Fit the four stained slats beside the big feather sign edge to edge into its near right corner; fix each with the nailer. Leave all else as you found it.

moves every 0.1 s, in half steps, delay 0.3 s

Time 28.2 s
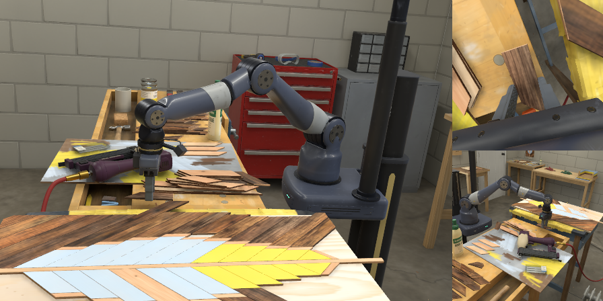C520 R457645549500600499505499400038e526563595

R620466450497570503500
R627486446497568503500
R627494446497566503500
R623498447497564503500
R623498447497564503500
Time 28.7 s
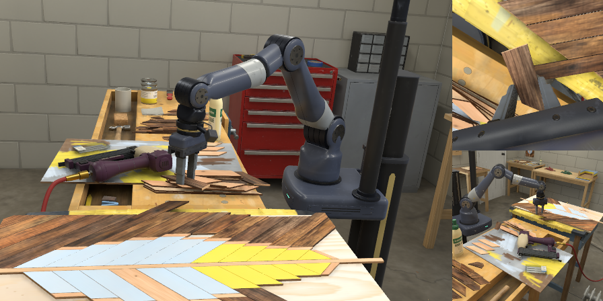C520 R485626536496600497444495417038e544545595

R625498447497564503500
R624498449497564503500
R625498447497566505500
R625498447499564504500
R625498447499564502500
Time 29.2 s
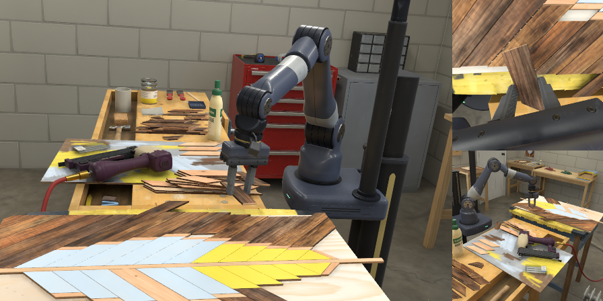C520 R519626521491600497407491464038e563537592

R623500447499566504500
R624504449499566504500
R622510450499562504500
R607526456500556502500
R588540464500546502500
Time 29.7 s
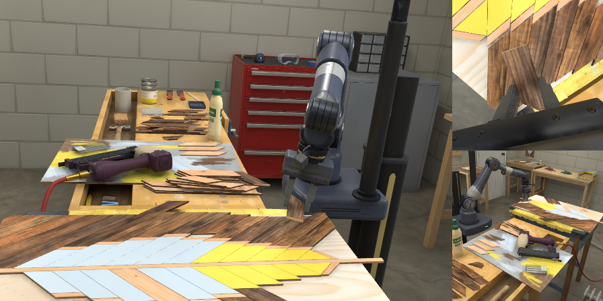C520 R554626506487599504404486524038e577539584

R551546479500528500500
R517544494
R500528502500504498500
hold
R499498502498500500500
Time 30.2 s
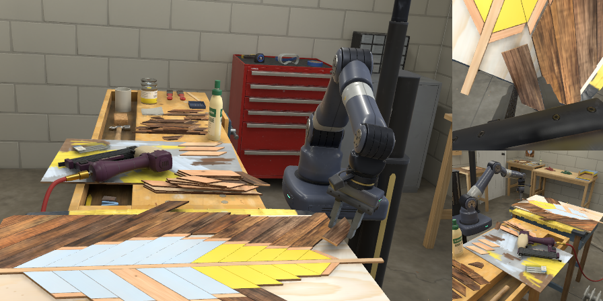C520 R577636496487599510421484559038e587548572

hold
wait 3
R499500502
R496500501
hold
hold
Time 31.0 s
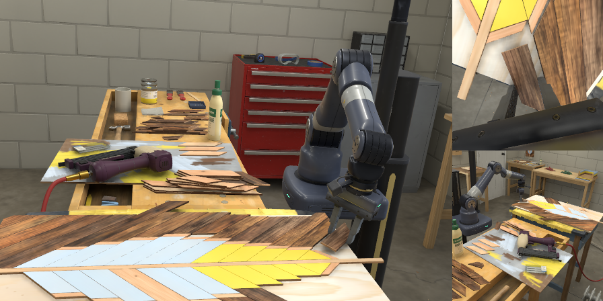C520 R577638496488599509421485560038e587549571

hold
R494500499
R487502497
R483502498
R485500497
hold
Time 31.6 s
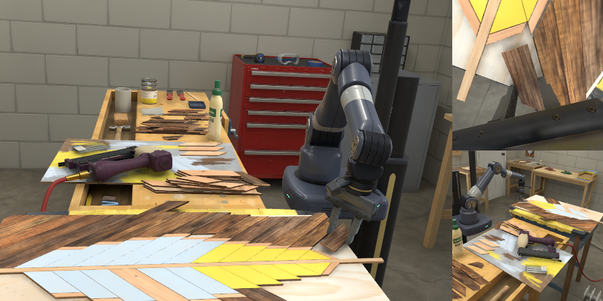C520 R576638496487599509421485560038e587549570

R498500500500500500510
R500498502500500500505
hold
R499498502
hold
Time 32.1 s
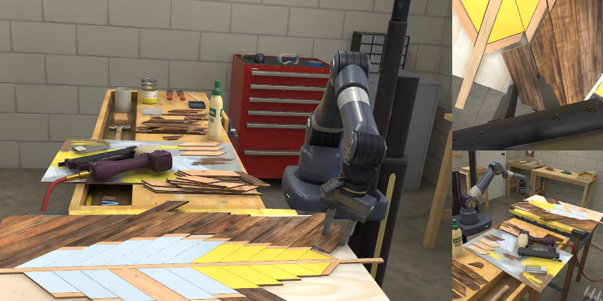C520 R573639495488599509421485560038e586550570

R494498501
R490498502
hold
hold
hold
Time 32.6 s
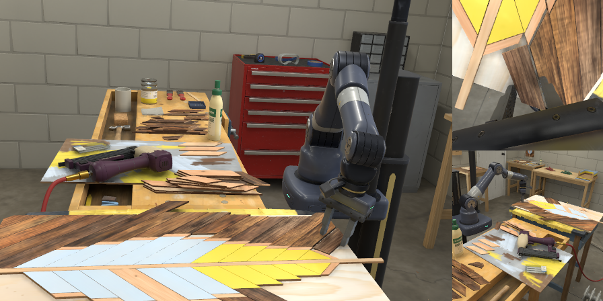C520 R572639495488599509421485560043e585550570

hold
R512498514
R523498525
R529498534
R528500538
R522500540
R513500536
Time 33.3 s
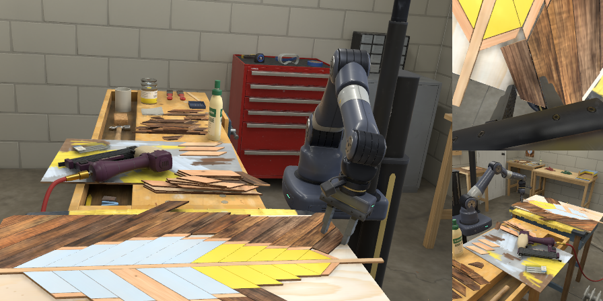C520 R573639497488599509421485560043e586548571

R502500524
R493498512
R488498503
R489498498
hold
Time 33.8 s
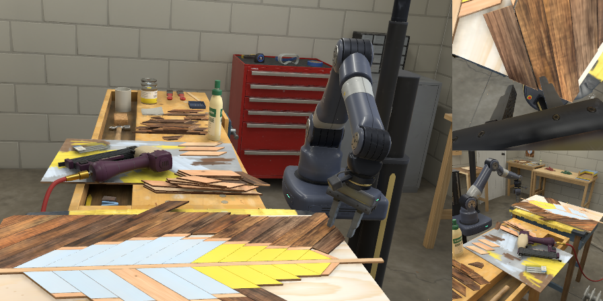C520 R579639506487599509421485560043e588542578

hold
R499500502
hold
R500496500
R502482500
R501466504500500500505
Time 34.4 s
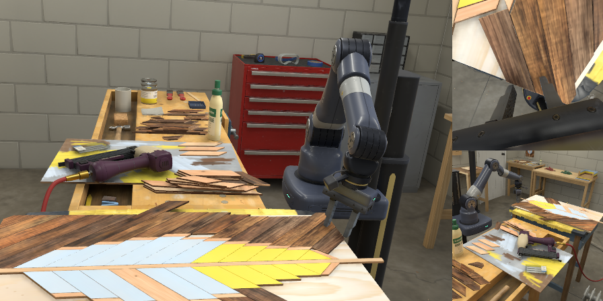C520 R577639506488599509421485560043e588542578

R483452531500502500500
R460446563500506498500
R440458593498508499500
R429476608498508499500
R425488613500508498500
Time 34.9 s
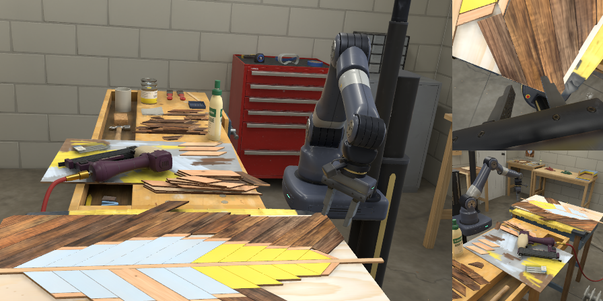C520 R574631510488599509422485560048e587539581

R425496613500510498500
R427500613500510498500
R425500615500508498500
R423500615498508500500
R425500615498510500500
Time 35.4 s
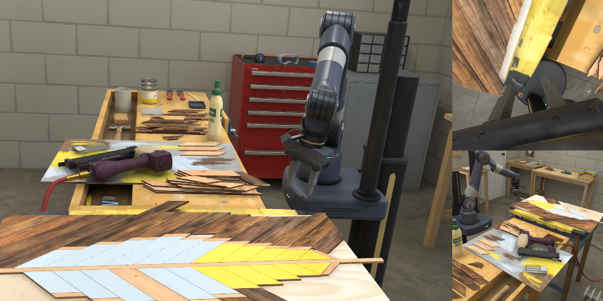C520 R555626539491599508427488567048e582527604

R425500615500510498500
R425500615500510498500
R423500614500508500500
R423500614500508500500
R423500615500510498500
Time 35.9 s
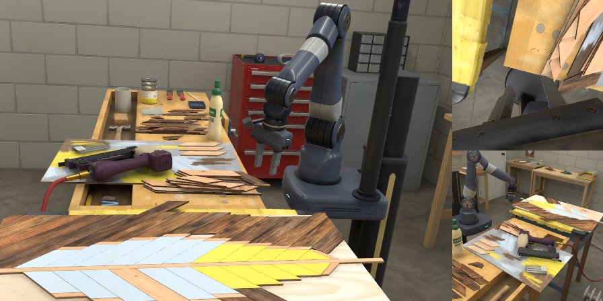C520 R534626570493600507433491573048e581522623

R423500614500510500500
R422498612498508500500
R422498612498508500500
R421500616500510500500
R423500614500510498500
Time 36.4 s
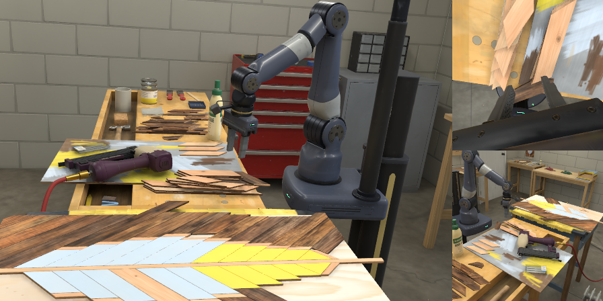C520 R513626601495600505439493579048e580521631

R422498612500508498500
R422500612500508500500
R421500614500508500500
R421500614500510498500
R421500614500510498500
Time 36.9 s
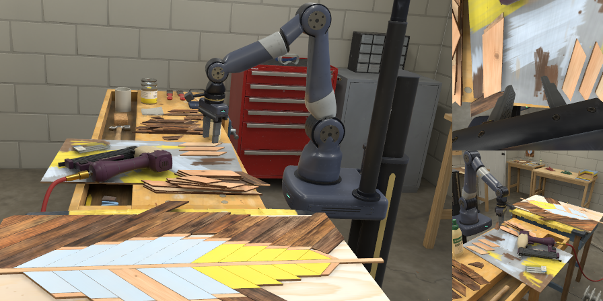C520 R492626632497600503446495584048e569523635

R421500614500508500500
R421500616500508500500
R424500617500510500500
R428500618498510499500
R437500620498510499500
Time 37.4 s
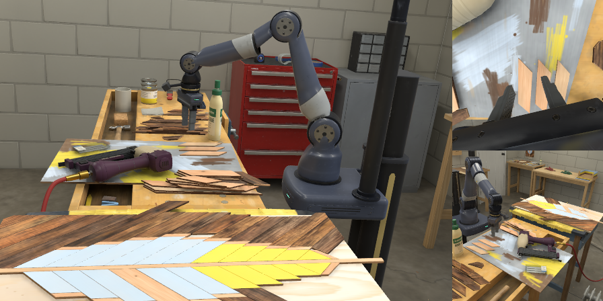C520 R472626663499600502453497588048e550530645

R460508625500510500500
R486518621500508500500
R504530592498506500500
R508538560500506500500
R507526527
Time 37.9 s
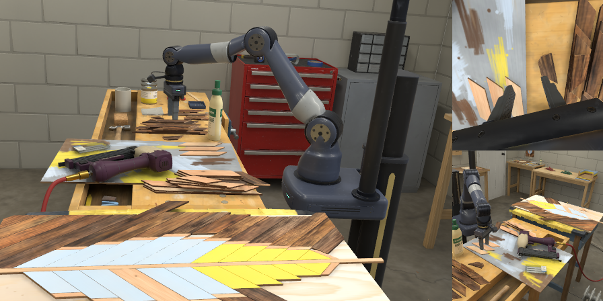C520 R457628696500600500461500592048e533546661

hold
hold
R502498500
hold
hold
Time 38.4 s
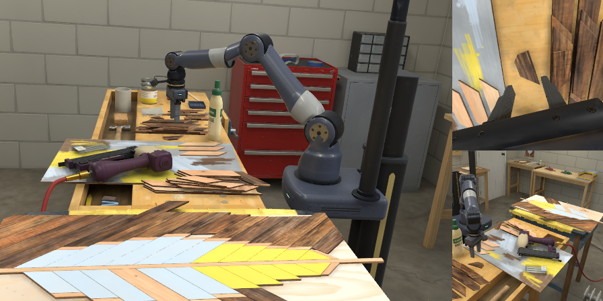C520 R458634707501600500464500593048e530552669

R504498499
R503498497
hold
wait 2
R501528498498498500500
R500556498498496500500
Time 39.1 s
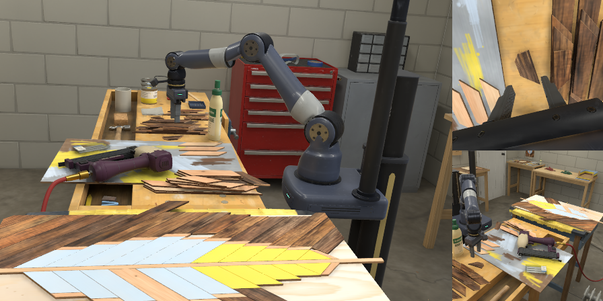C520 R458634707500600500464500593048e530551669

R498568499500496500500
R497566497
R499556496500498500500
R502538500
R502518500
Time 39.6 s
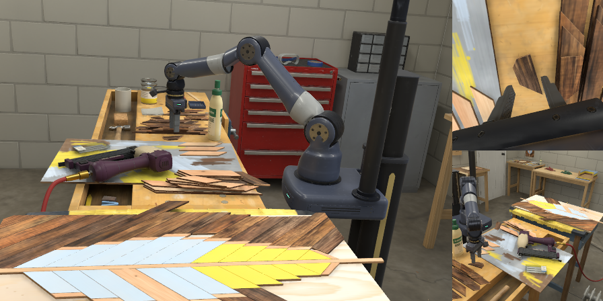C520 R457646707501600500462501593048e528555670

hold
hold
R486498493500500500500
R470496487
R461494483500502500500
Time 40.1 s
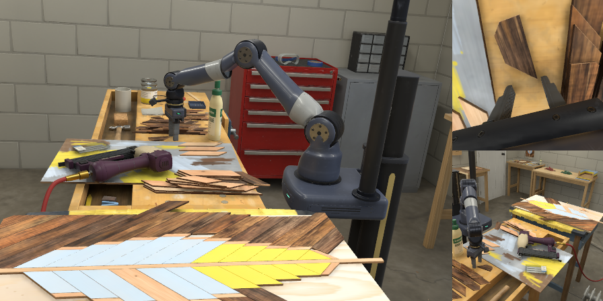C520 R457653707500600500461500592048e526558671

R459498483
R461502485
R468504487
R482502492
hold
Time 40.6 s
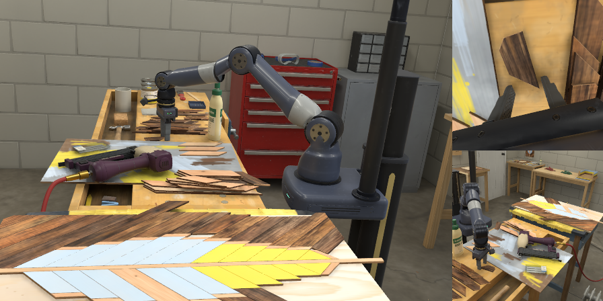C520 R448653703501600500462500593048e521563670

hold
R501502498
R500502498
R492500494
R486498491
R483500490
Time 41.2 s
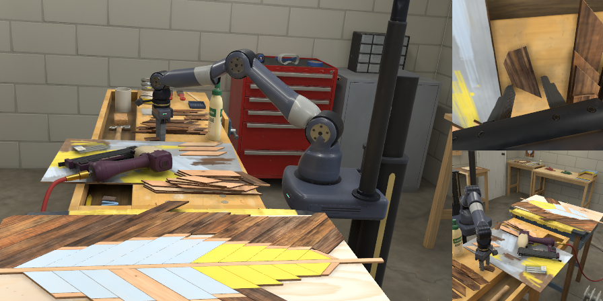C520 R445653702500600500463500593048e518567669

R486502493
R493502496
hold
R500502498
hold
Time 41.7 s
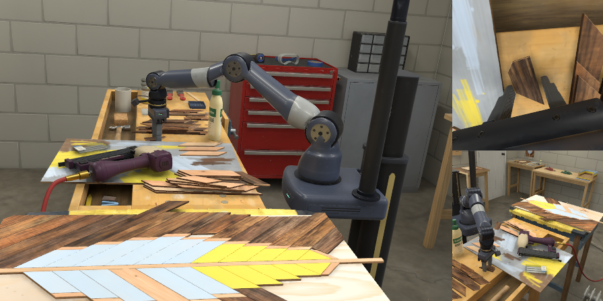C520 R441653700501600500463500593048e516570669

R500502498498500500484
hold
R502502500500500500500
hold
R503498497
R504482499500500500492
R505460497
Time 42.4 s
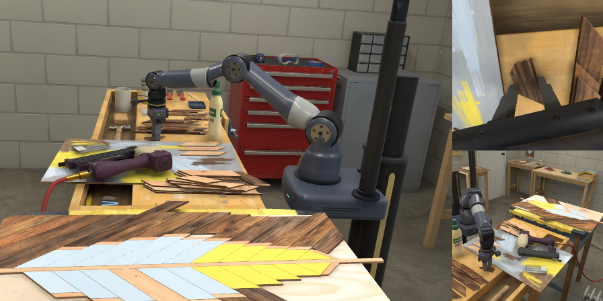C520 R441653700500600500463500593038e516570669

R513432487500498500500
R525412467500496500500
R540408445502494501500
R553418423502492501500
R564442406502490500500
